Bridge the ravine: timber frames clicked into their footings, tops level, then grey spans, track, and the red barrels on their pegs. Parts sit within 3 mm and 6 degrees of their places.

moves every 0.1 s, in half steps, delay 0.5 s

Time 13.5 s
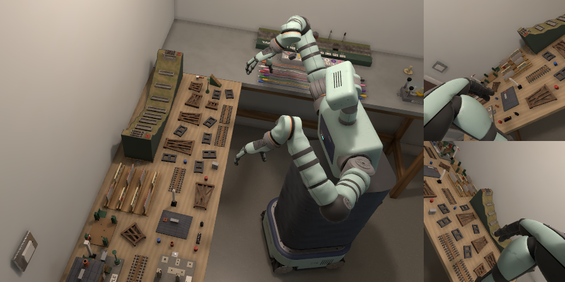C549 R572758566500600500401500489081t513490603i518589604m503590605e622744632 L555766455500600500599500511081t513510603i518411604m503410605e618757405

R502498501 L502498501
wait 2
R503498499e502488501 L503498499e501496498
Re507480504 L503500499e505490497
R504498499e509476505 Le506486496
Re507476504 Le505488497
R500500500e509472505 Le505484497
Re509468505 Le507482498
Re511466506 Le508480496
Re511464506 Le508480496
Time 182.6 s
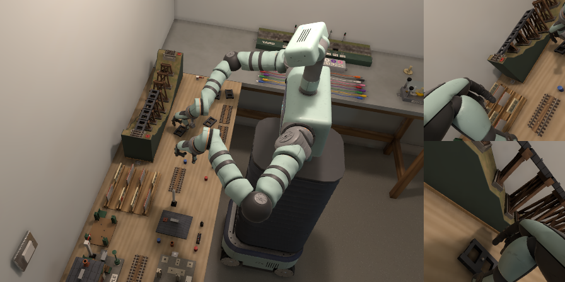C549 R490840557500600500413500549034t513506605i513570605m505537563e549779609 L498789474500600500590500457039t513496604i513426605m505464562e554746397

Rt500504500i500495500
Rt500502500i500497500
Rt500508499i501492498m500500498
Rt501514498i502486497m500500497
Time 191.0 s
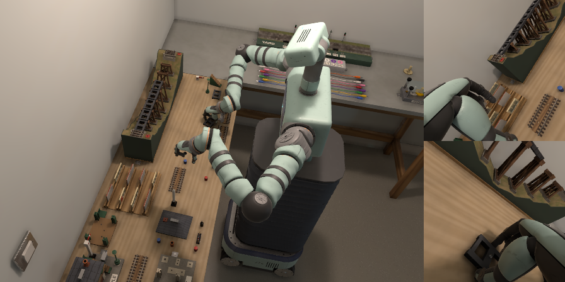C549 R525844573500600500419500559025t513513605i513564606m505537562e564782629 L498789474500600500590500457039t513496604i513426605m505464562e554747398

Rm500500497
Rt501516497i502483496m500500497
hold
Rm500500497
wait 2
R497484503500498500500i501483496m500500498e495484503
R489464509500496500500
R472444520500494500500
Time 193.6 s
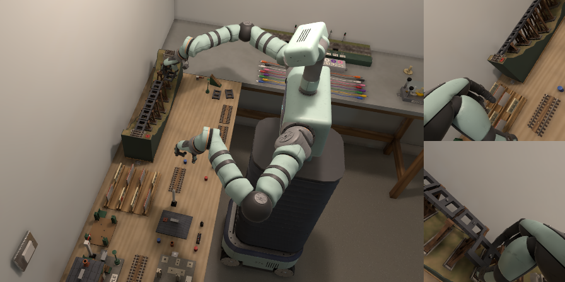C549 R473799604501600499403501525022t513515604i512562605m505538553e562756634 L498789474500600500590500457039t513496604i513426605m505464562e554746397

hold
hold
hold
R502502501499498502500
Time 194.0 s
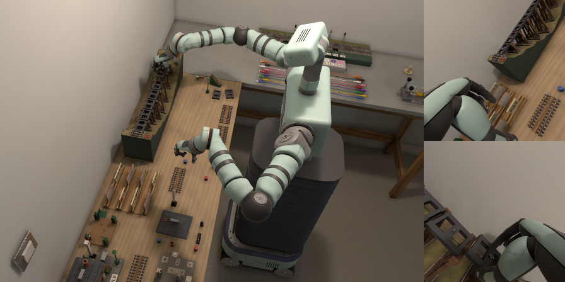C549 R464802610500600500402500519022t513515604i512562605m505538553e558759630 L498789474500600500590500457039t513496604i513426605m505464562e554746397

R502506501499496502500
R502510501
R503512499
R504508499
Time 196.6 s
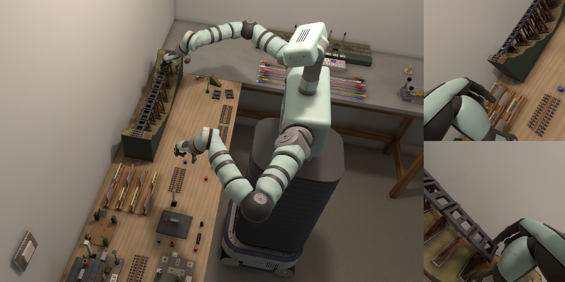C549 R478798610499600500402499518038t513504605i512574605m505536560e568754640 L498789474500600501590500457039t513496604i513426605m505464562e554746397

R603584520
R592592523
R568590523
R544580519
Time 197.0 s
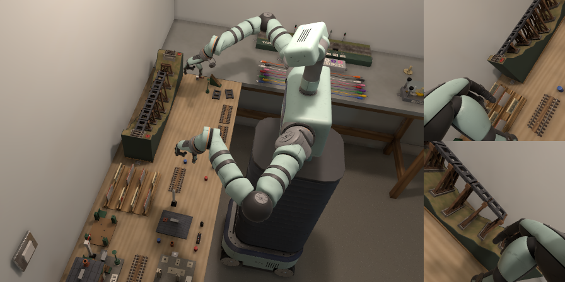C549 R505805611498600500402498517039t513504605i513574606m505536562e589752651 L498789474500600500590500457039t513496604i513426605m505464562e554746397

R525558513501500498500
R512536508
R503516503
R502504501
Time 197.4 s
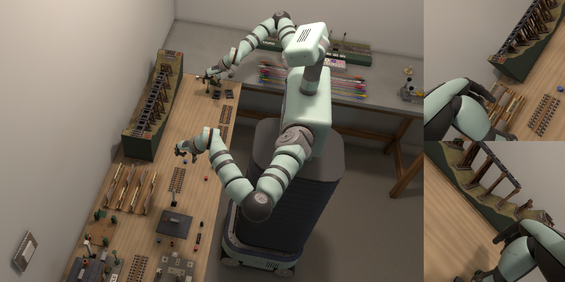C549 R527823616499600500402499517039t513504605i513574606m505536562e606752654 L498789474500600500590500457039t513496604i513426605m505464562e554747397

hold
R503496499
R503498499t500502500i500498500
R503506499500502500500t500504500i500496500
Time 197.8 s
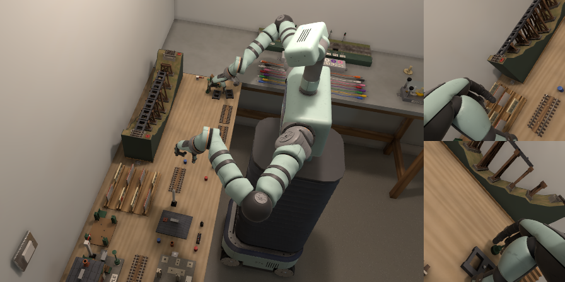C549 R533837619500600500402500517039t513504605i513574606m505536562e609757655 L498789474500600500590500457039t513496604i513426605m505464562e554747398

R503514497501502498500i500496500
R503518499t500504500i500496500e488510498
R501520498t500503500i500496500
R501516498t500503500i500496500
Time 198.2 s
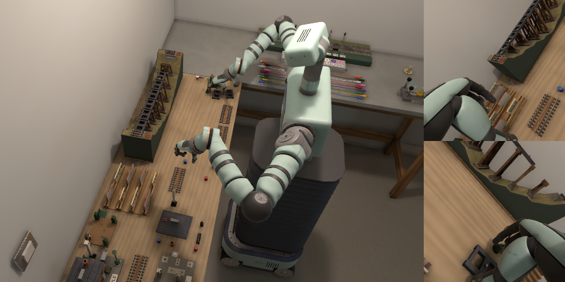C549 R533838619500600500402500517039t513504605i513574606m505536562e609758655 L498789474500600500590500457039t513496604i513426605m505464562e554747398

R503512499t500504500i500495500
Rt500504500i500495500
Rt500504500i500495500
Rt500504500i500494500
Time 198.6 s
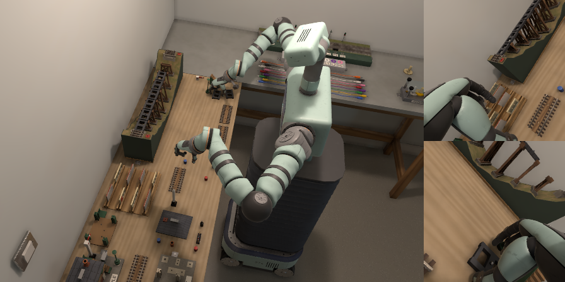C549 R534842619501600500402501518032t513508605i513569606m505536562e608760654 L498789474500600500590500457039t513496604i513426605m505464562e554747398

Rt500504500i500494500
Rt500505499i501494499
Rt500511498i501488497m500500498
Rt501516497i502483496m500500497
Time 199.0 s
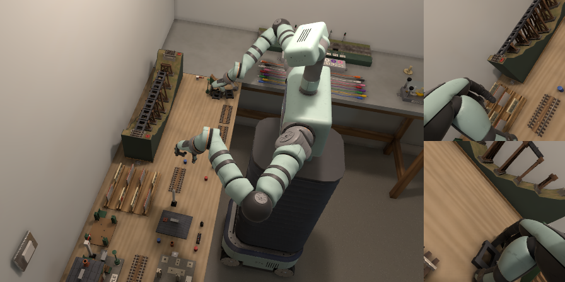C549 R534844619500600500402500518026t513512605i513564606m505536562e607762654 L498789474500600500590500457039t513496604i513426605m505464562e554747398

Rt501516497
Rt501518497i502483496m500500497
Rm500500497
hold
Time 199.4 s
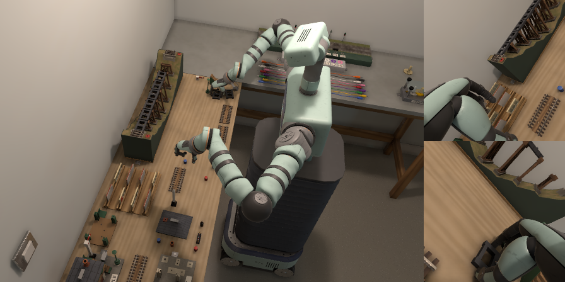C549 R534844619500600500402500518023t513514605i513562606m505536562e607762654 L498789474500600500590500457039t513496604i513426605m505464562e554747398

Rm500500497
hold
hold
R502478501m500500498
R500454500
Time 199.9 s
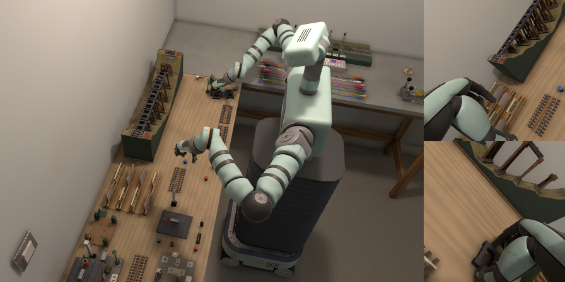C549 R534844619500600500402500518022t513515605i513562605m505536557e607762654 L498789474500600500590500457039t513496604i513426605m505464562e554747398

R499424497
R499400497m500501499
R491382497
R476374496
R451380496
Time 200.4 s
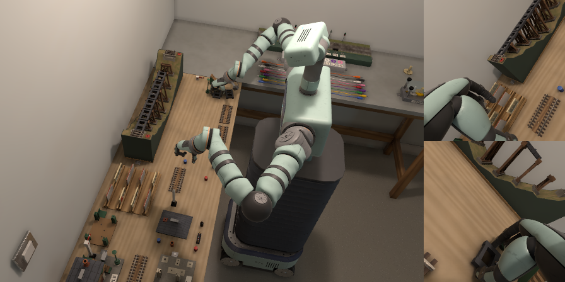C549 R534841619501600500402501518022t513515605i513562605m505537554e607761654 L498789474500600500590500457039t513496604i513426605m505464562e554747398

R425396496
R399426499500502500500
R380452504
R371474507e394532477
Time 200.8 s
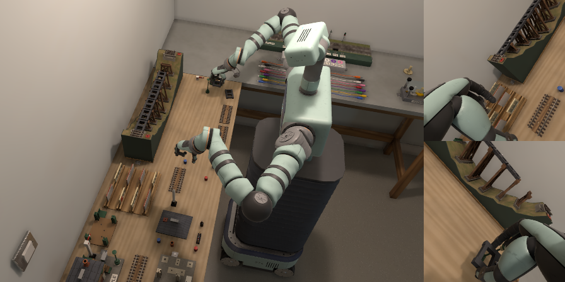C549 R532819618500600500402500518022t513515605i513562605m505537553e610748654 L498789474500600500590500457039t513496604i513426605m505464562e554747398

R370490509e391532465
R370502509
R374512510
R393518510501502503500
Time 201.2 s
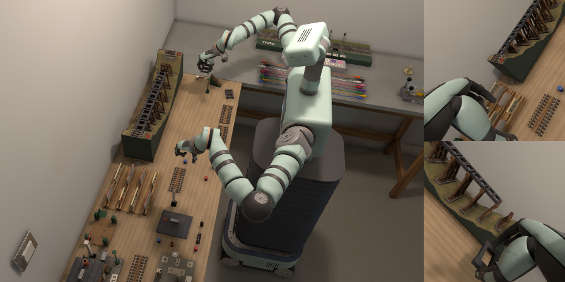C549 R513800618501600500402501519022t513515605i513562605m505537553e602745653 L498789474500600500590500457039t513496604i513426605m505464562e554747398

R415520509
R442520508
R468516506
R490510505
